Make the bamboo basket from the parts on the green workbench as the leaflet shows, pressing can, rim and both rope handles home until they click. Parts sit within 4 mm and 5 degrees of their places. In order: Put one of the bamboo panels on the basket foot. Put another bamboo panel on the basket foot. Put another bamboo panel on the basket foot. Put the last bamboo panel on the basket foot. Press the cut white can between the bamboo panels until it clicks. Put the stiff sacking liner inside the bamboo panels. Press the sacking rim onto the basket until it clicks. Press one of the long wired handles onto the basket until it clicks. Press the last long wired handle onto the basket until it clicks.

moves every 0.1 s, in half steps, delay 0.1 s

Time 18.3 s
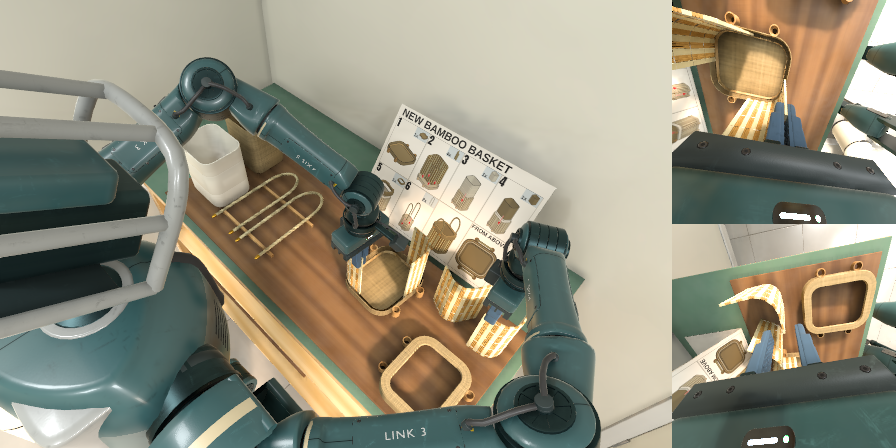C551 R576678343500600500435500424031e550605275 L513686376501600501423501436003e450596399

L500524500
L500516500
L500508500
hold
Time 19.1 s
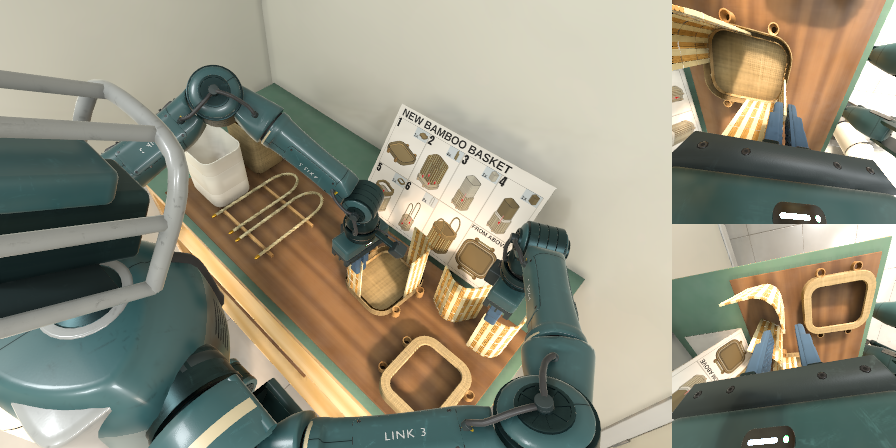C551 R576678343500600500435500424031e550605275 L513690376501600500423501436010e451599398

hold
R500506500 L500494500
R500520503499500499500 L500484500
R501540504 L497466503500502500540
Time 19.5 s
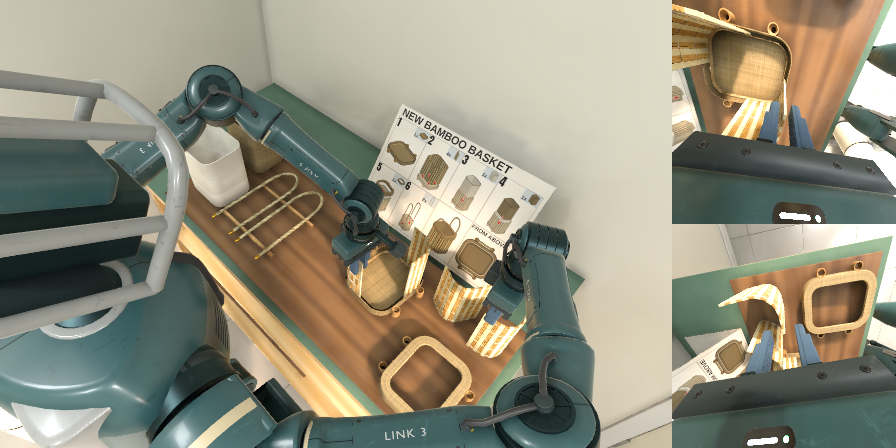C551 R576679344500600500434500424031e550606275 L513689376501600500423501436015e451598399

R501560504e507536507 L490446510500508500540
R500560500e508542503 L472442526500524500540
R500542500e504528499 L449452548500546500540
R499520501501500499469 L429468567500564500540
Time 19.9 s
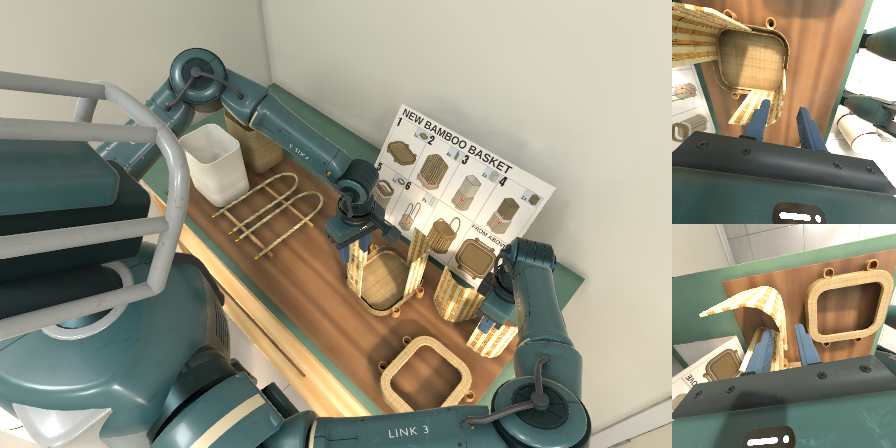C551 R576691344500600499435500424031e551613277 L507678381501600500413501451048e442592404

R499508501 L417482578500574500500
L413492582500578500500
L411494584499580501500
L411494584499582501500e395512549
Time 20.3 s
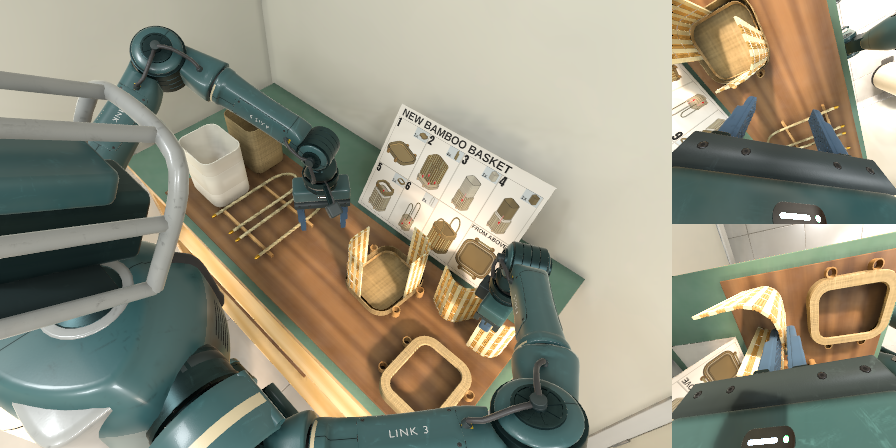C551 R576692344501600500435500424004e551613277 L488675399501600500400501505079e421593418

L411494584500582500500e394514539
R500490500 L411496584500580500500e393522532
R500474500 L411496584500580500500e393528524
R500460500 L411494584500582500500e395536517
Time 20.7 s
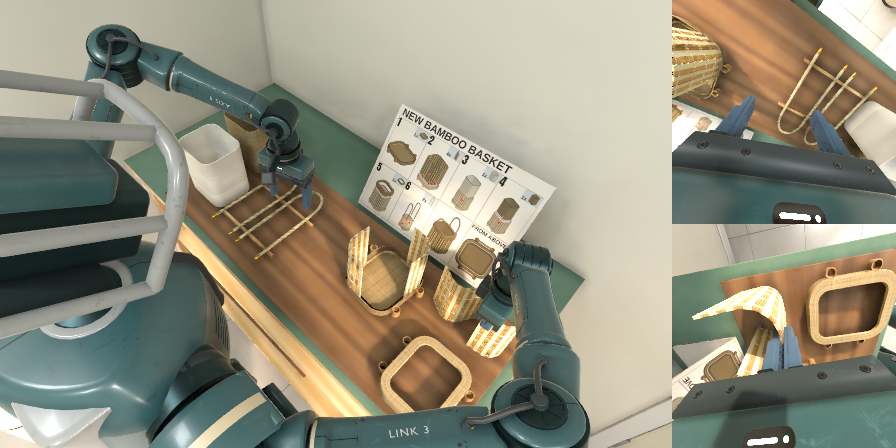C551 R576689344501600500435500424003e551612276 L469674417501600499420502560079e398597425

R500456500 L411494584500582500500e395546511
R500466500 L413494585500582500500e404546503
L411496586500582500500e412538495
L413494585503580500500e421532489
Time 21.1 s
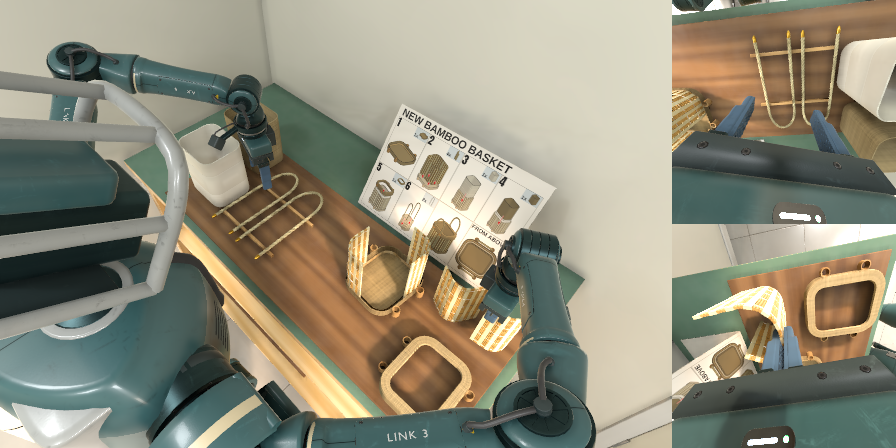C551 R576682344501600500435500424003e551609275 L450673435501600498468502595079e376606426

L413494585503580500500e428528485
R500500500 L413494585500582500500e441526484
L411494586500582500500e450526484
L414494584501580499500e459522486
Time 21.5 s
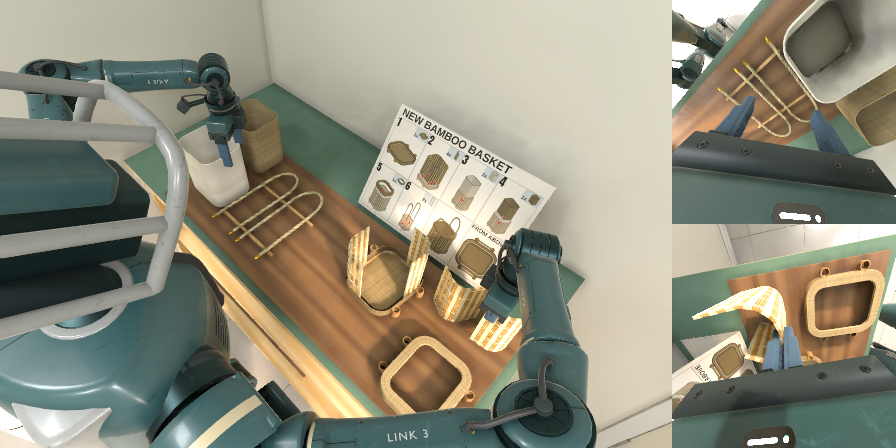C551 R576683344500600500435500424003e551609275 L431672453500600498526501596079e363612422

L418494582503578500500
L431496567501564501500
L452496548500546500500
L474498527500528500500
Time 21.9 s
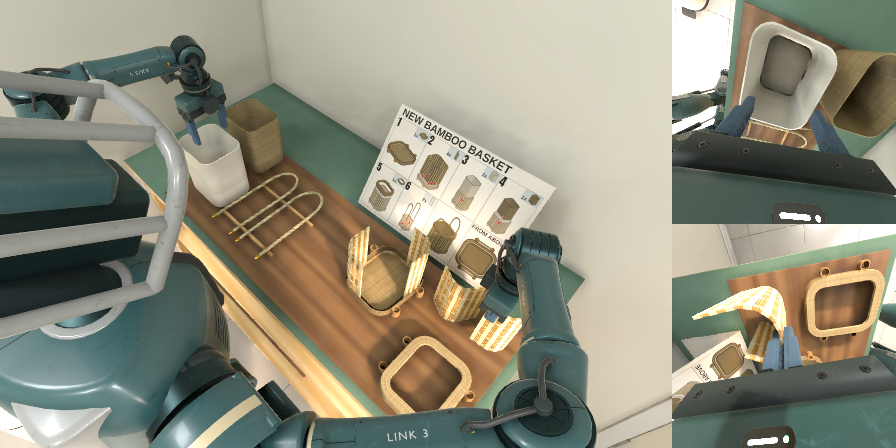C551 R576683344501600500435500424003e551609275 L416671467500600499567501574079e357615420

L491500511
L499500501
hold
hold
R484498501
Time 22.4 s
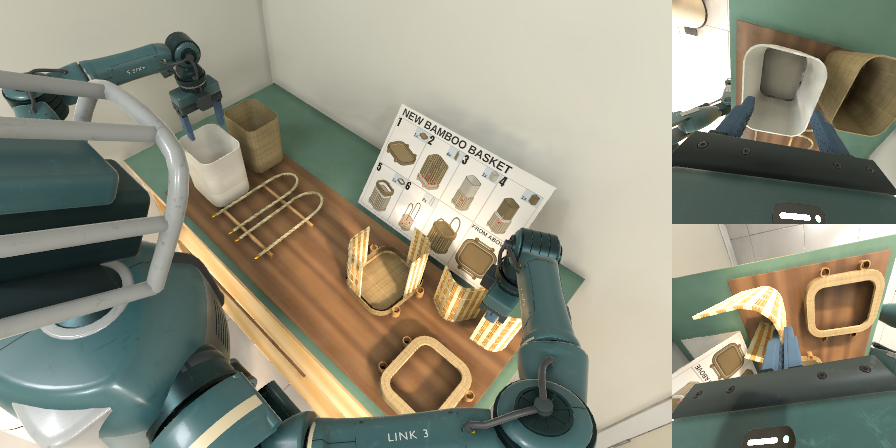C551 R576683344501600500435500424003e551609275 L414671468500600499571501571079e357616420

R462498503499502499500
R429498504499504499500
R402496504500506500500
R387496505500508500500
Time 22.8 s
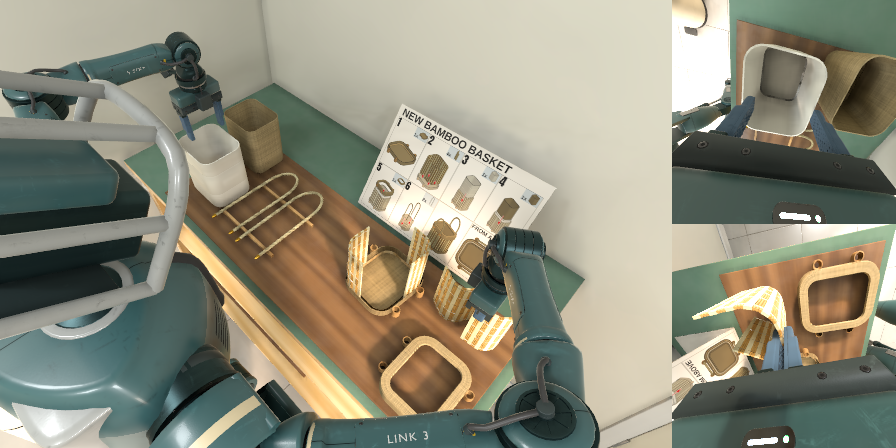C551 R565682345501600500433501426003e550607273 L414671468500600499570501571079e357616420

R381498505499510501500
R378498505499510501500
R380498506500508500500
R381498508500508500500e490476536
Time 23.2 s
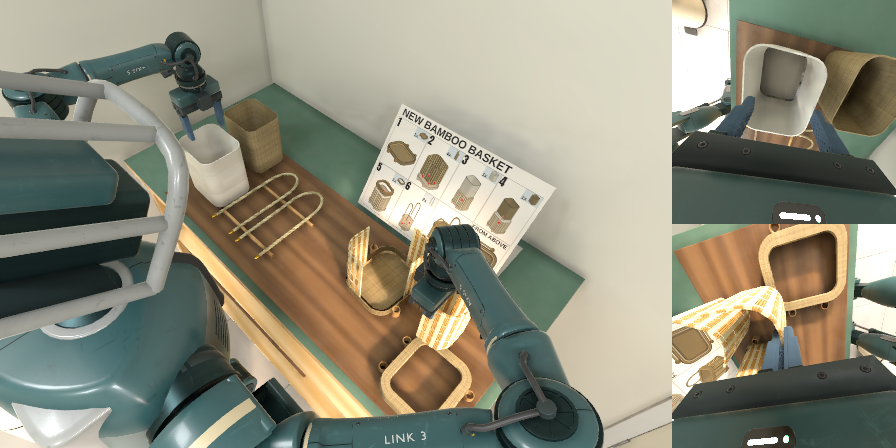C551 R540682346502600499428501431003e549603276 L414671468500600499570501571079e357616420

R388498515501508501500e487476548
R415498538500506503500
R444498563499504501500
R475500578
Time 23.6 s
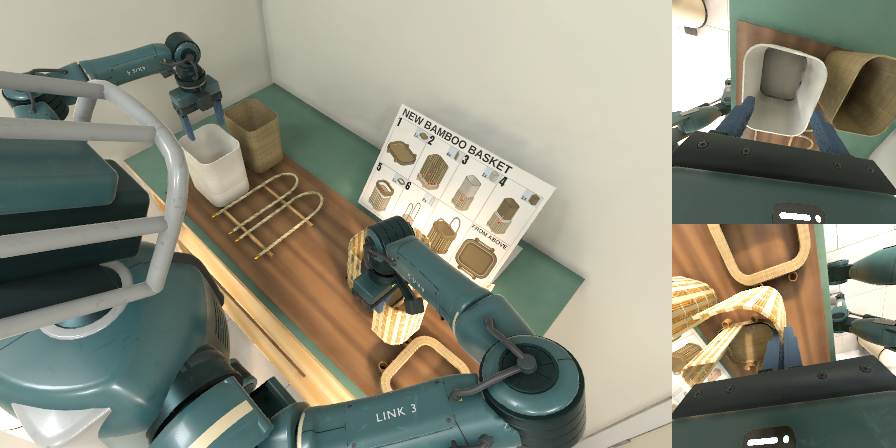C551 R520682350501600500425501434003e547600285 L414671468500600499570501571079e357616420

R496500581
R504500557
R505498531503500500500
hold
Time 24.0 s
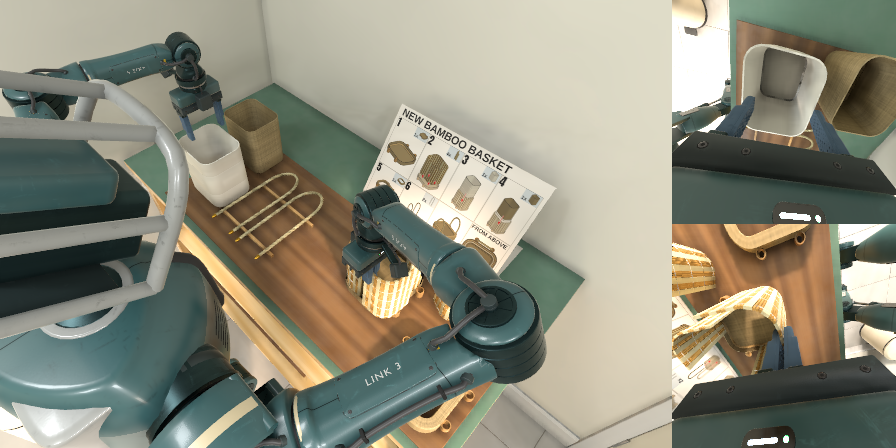C551 R517682365501600499424500434003e543601300 L414671468500600499570501571079e357616420

hold
R500500500
hold
hold
R497504511
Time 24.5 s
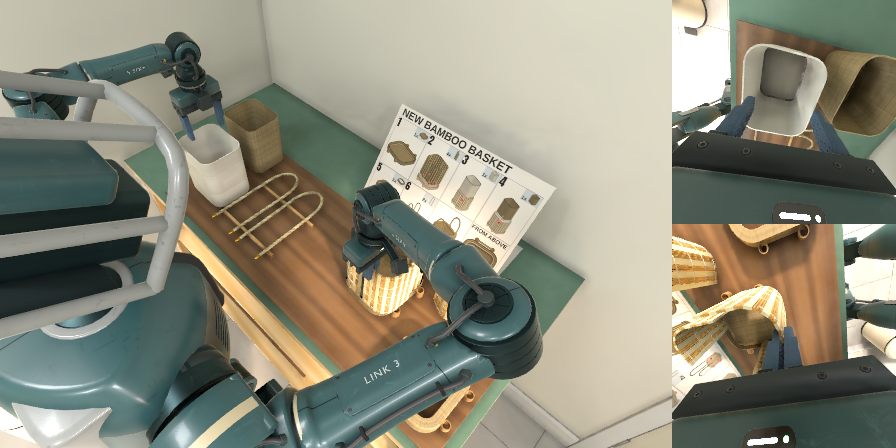C551 R517681366501600500424501435003e543601300 L414671468500600499570501571079e357616420

R492508521501502499500
R491512522
R492516518501502499500
R497518511501502499500
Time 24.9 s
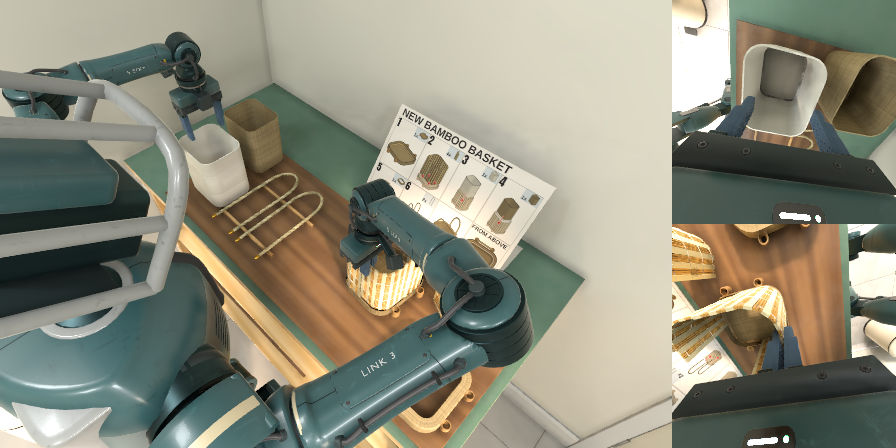C551 R516684370502600500424502435003e541603305 L414671468500600499570501571079e357616420

R500516503
R501520499
R500528500
R500526500
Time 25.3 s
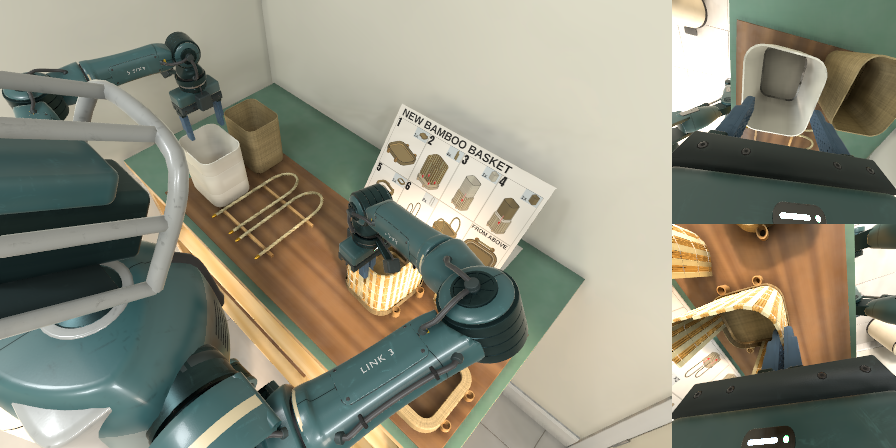C551 R516689371502600501423502436003e541605306 L414671468500600499570501571079e357616420

R500516500
R500506500
hold
hold
R499502499500500500512
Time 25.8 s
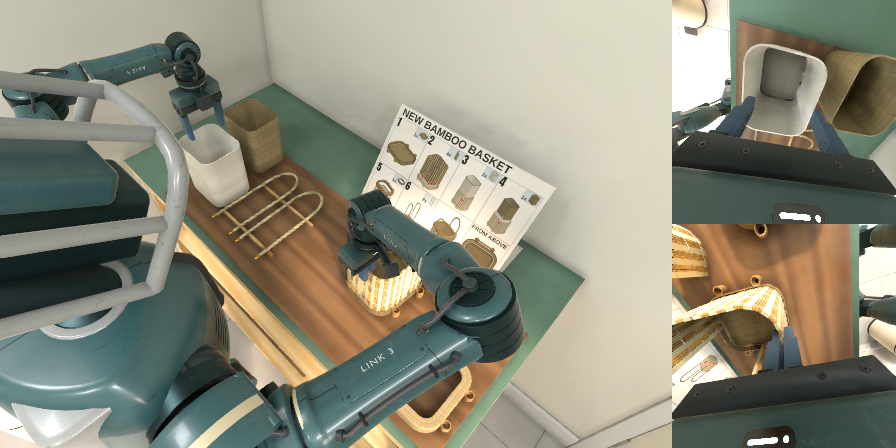C551 R516691371502600501423502436003e541606306 L414671468500600499570501571079e357616420

hold
R500502500
hold
R500494500
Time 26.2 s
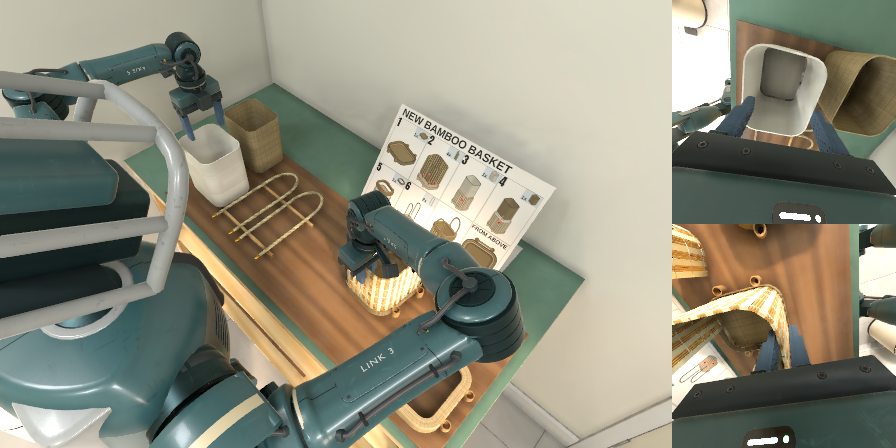C551 R516691371502600501423502436015e541606306 L414671468500600499570501571079e357616420

R500486500
R501468499
R503450500500498500500
R520444498500490500516
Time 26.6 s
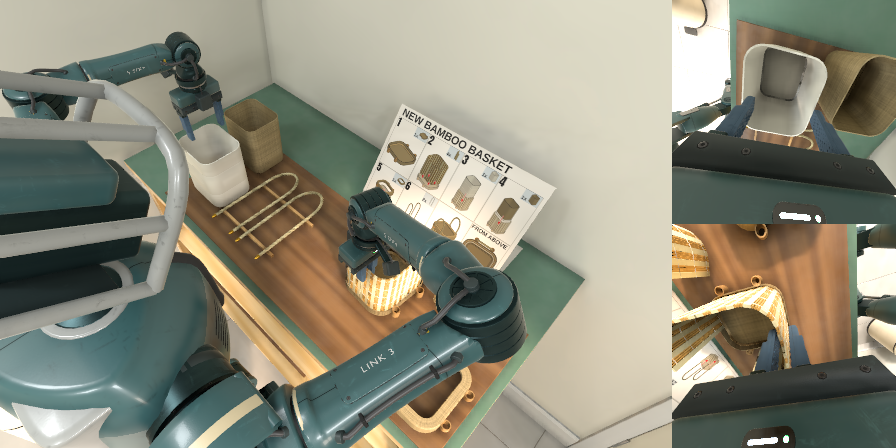C551 R516688371502600501423502436015e541605305 L414671468500600499570501571079e357616420

R545452493500476500500
R574468488500462500500
R598486485497450500500
R611498481497442500500
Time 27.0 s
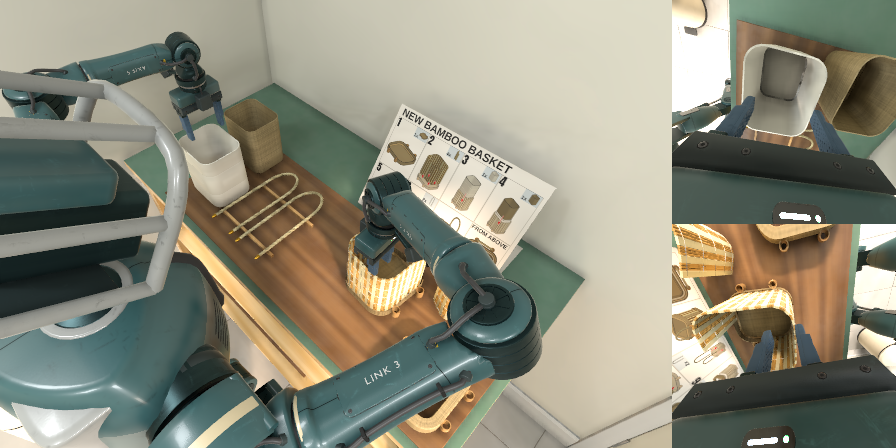C551 R525677369502600501435503424031e543602299 L414671468500600499570501571079e357616420

R615502479500438500500
R618502480500438500500e514516468
R617502481499438499500
R612502482499440499500
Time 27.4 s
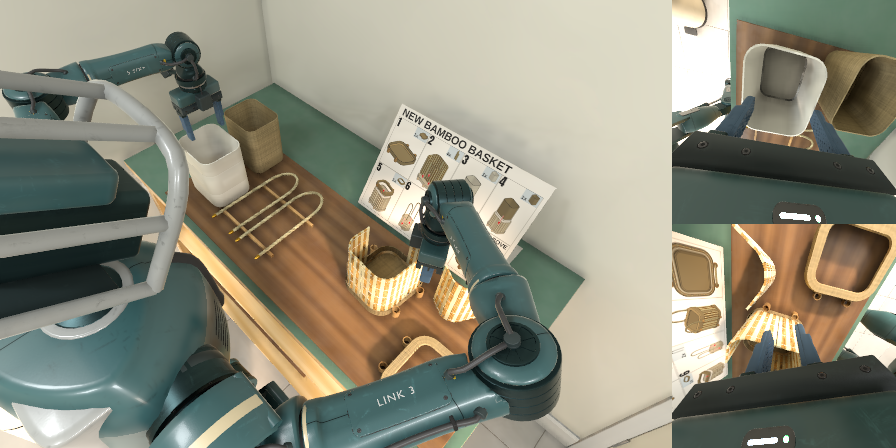C551 R549677365502600501473501404031e547607291 L414671468500600499570501571079e357616420

R609504482499442499500
R592504484501450499500
R564502489501466499500
R537500495501480499500
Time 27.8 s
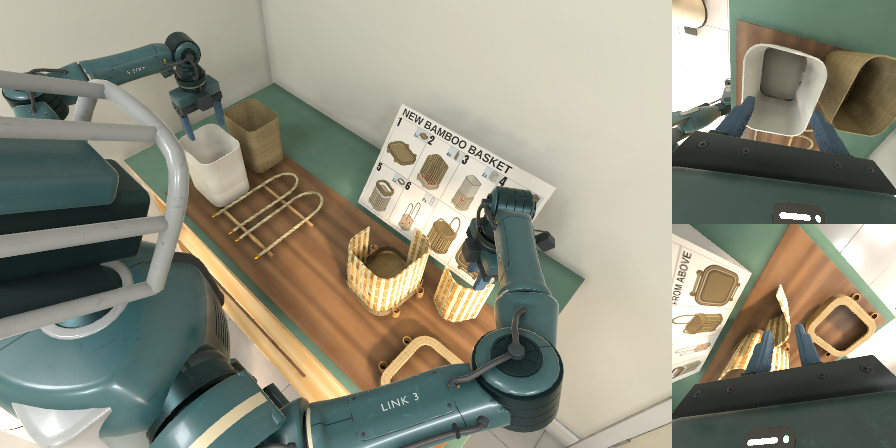C551 R572678362502600501514501401031e549611290 L414671468500600499570501571079e357616420

R514500500
R503500500499498499500
hold
hold
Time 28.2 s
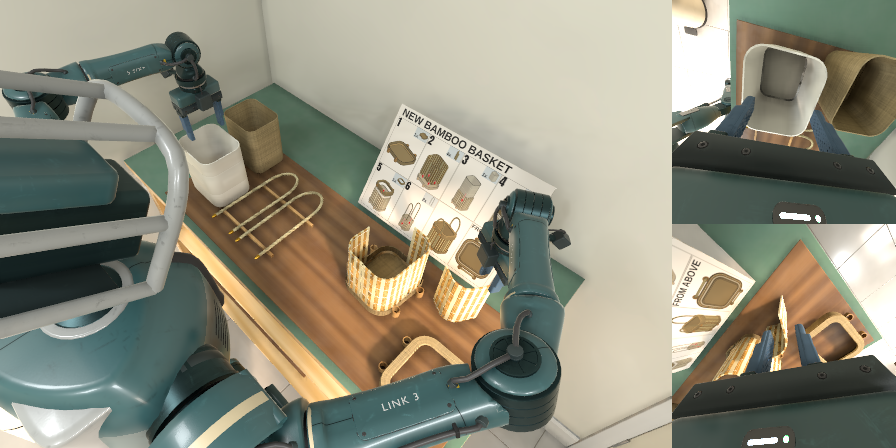C551 R577678361502600501522500403031e549613290 L414671468500600499570501571079e357616420

hold
R497514503500498500500
R496530504
R494552503499498501500
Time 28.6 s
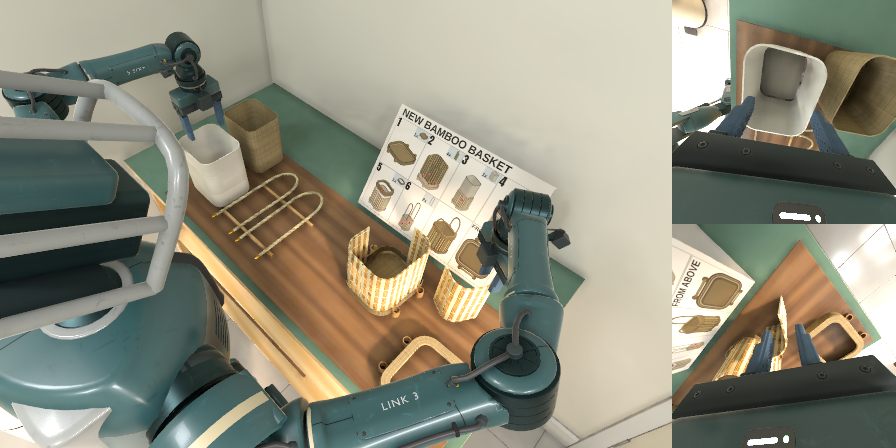C551 R576680361502600501523500403031e549614291 L414671468500600499570501571079e357616420

R494562503499498501500
R497552503499498501500
R499532501
R500514500
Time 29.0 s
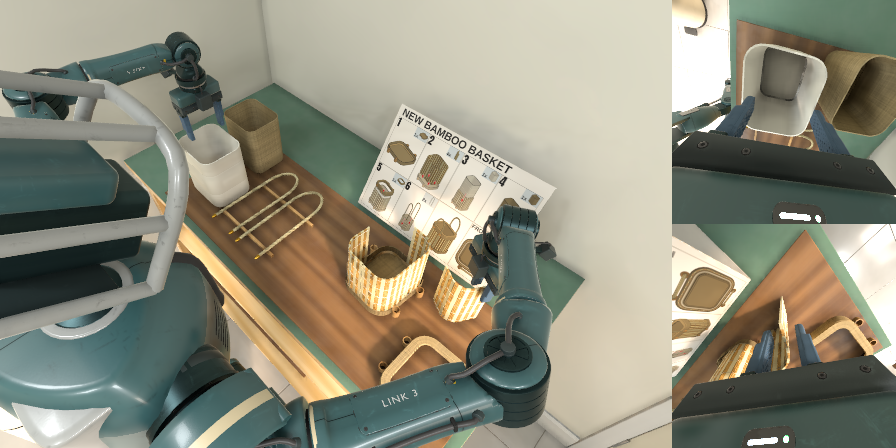C551 R576691362501600500524499403031e549619293 L414671468500600499570501571079e357616420

hold
hold
R500500500500500500469
hold
hold
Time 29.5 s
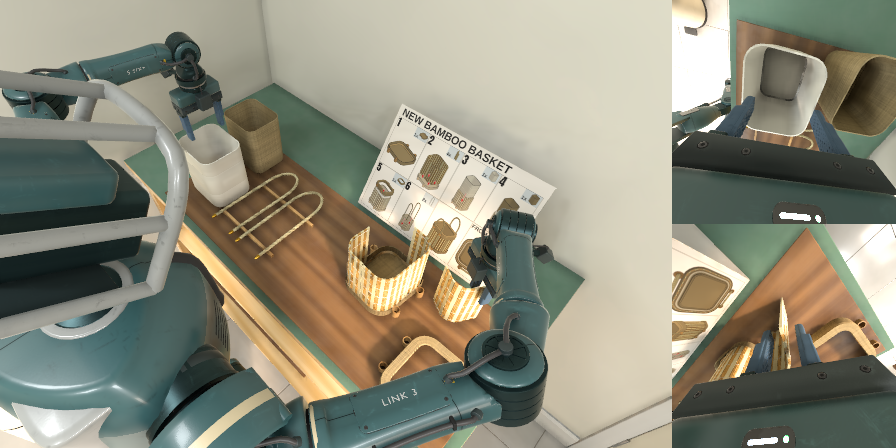C551 R576692362501600500524499403030e549619293 L414671468500600499570501571079e357616420

hold
hold
hold
R500490500
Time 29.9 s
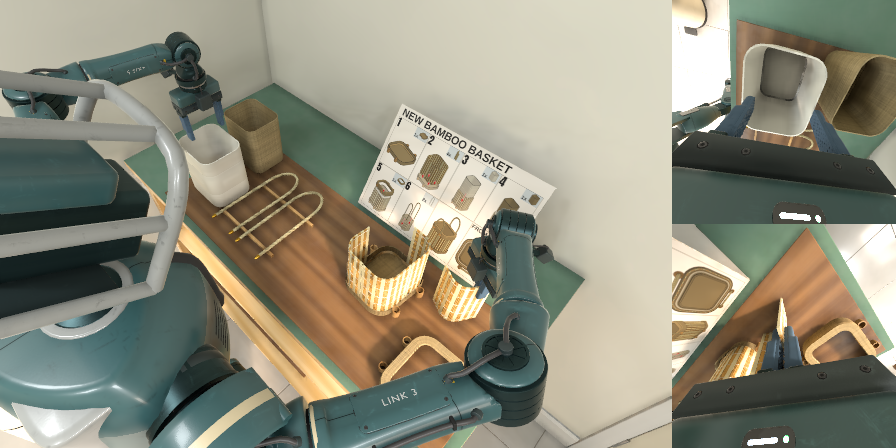C551 R576692362501600500524499403003e549619293 L414671468500600499570501571079e357616420

R500474500
R500460500
R499456499
R500466500
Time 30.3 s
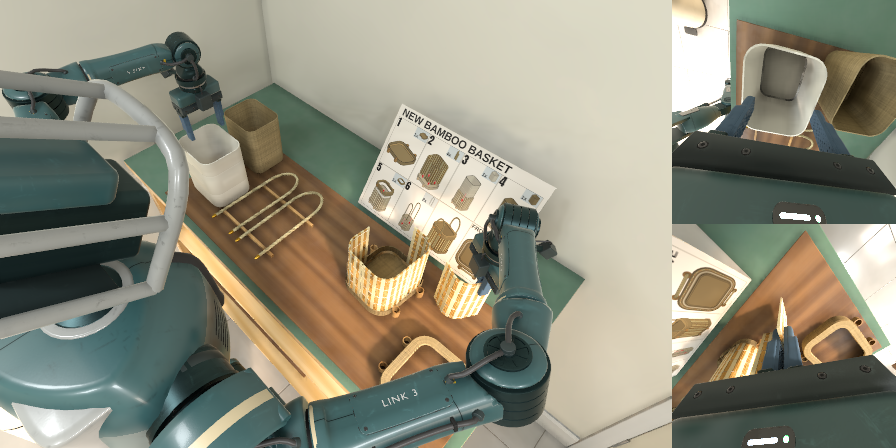C551 R576686362501600500524499403003e549616292 L414671468500600499570501571079e357616420

R500484500
hold
hold
hold
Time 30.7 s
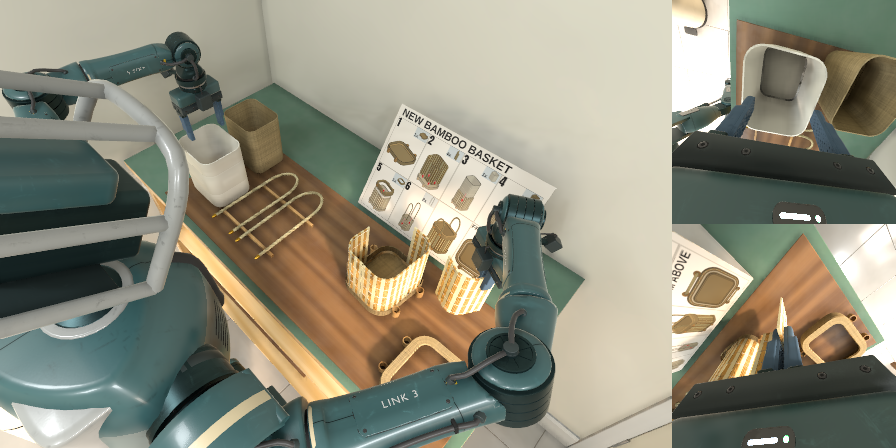C551 R575683361501600500524499403003e549615292 L414671468500600499570501571079e357616420

hold
R496484504500492500500
R491464508500482500500
R484434515500468500500
R477412519500458500500
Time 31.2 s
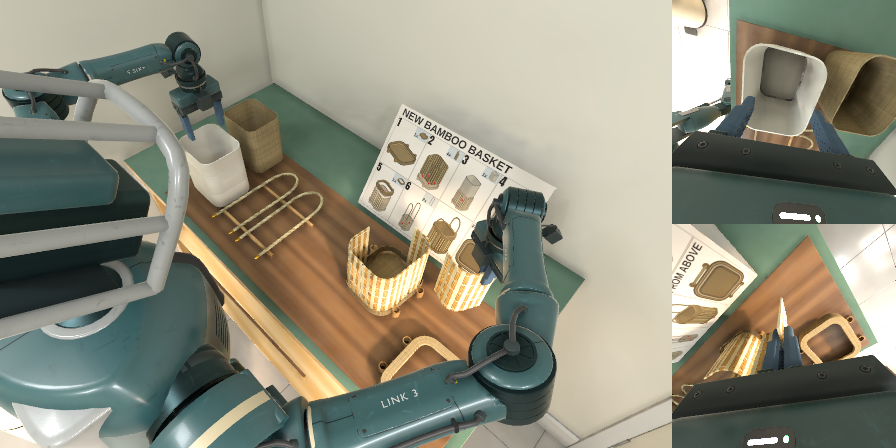C551 R574675363501600500537499407003e548612292 L414671468500600499570501571079e357616420

R474394522500450500500
R472392523500446500500
R471404525499444501500e478456523
R470422526499442501500
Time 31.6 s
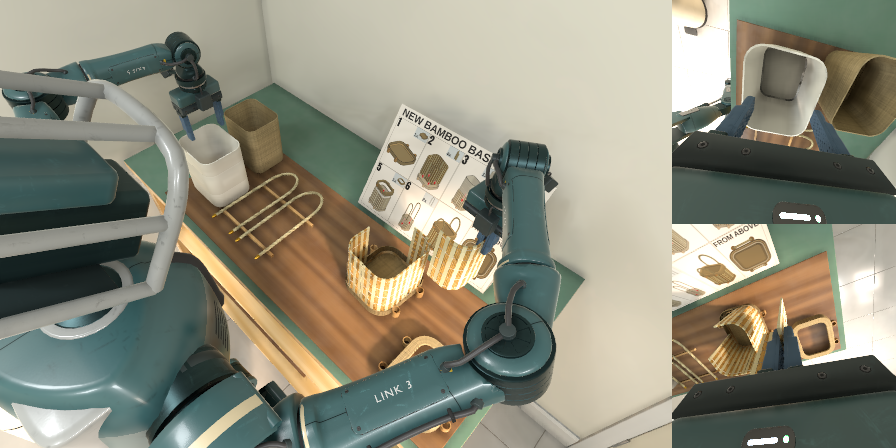C551 R569656367502600500565499424003e546605295 L414671468500600499570501571079e357616420

R467452529500438500500
R465478530500432500500
R464494531500430500500
R465498533499430501500
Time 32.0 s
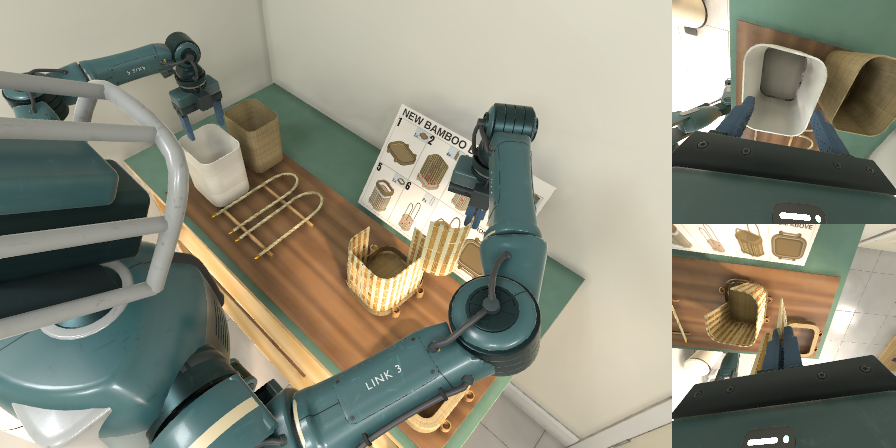C551 R561647373502600500593498463003e542600300 L414671468500600499570501571079e357616420

R464500531499428501500
R464500531500428500500
R464500531501430501500
R464500531501430501500
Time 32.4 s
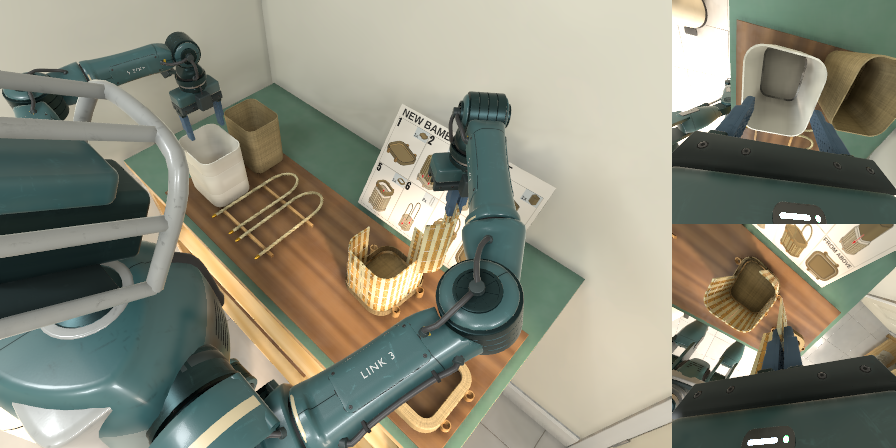C551 R552647381501600500598499521003e539601307 L414671468500600499570501571079e357616420

R464500531499430501500
R462500533499428501500
R464500531500428500500
R462500530500430500500
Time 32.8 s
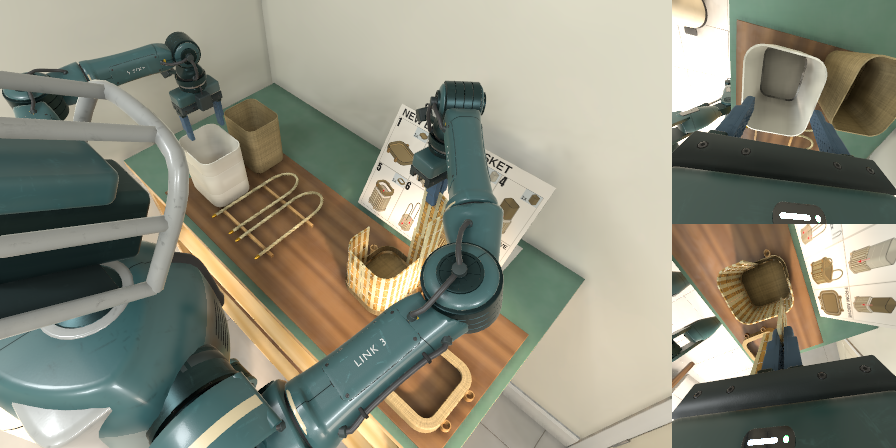C551 R545647388501600500574499568003e536603314 L414671468500600499570501571079e357616420

R462500530500430500500
R464500531499428501500
R464500531499428501500
R464500531499430501500
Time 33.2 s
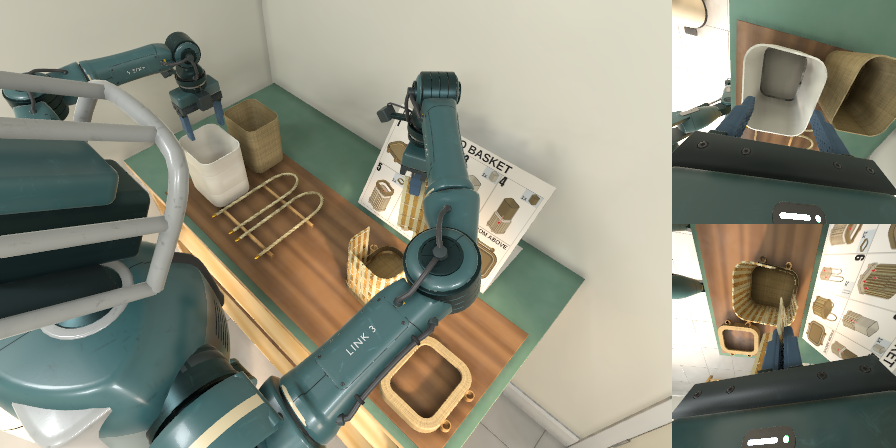C551 R537647394501600499530500595003e531604320 L414671468500600499570501571079e357616420

R464500531500430500500
R464500531501428501500
R464500531499428501500
R465502530499430501500
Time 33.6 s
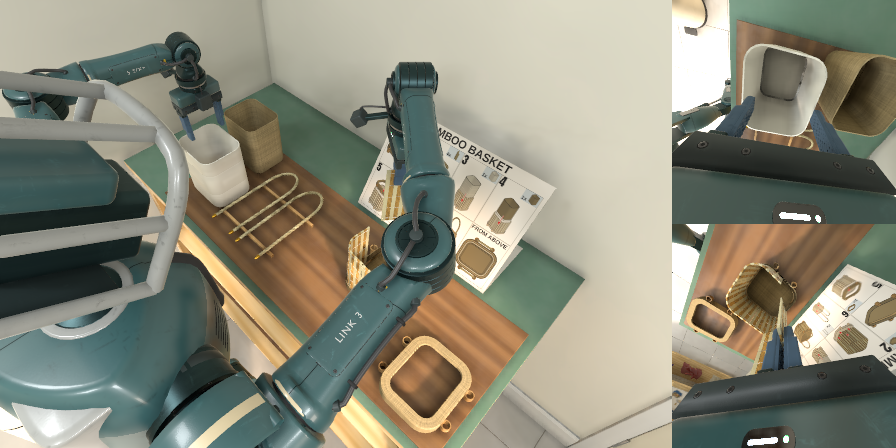C551 R529647401500600499478501597003e524605328 L414671468500600499570501571079e357616420

R465506530500434500500
R470518526500440500500
R478548518500456500500
R488578511500474500500
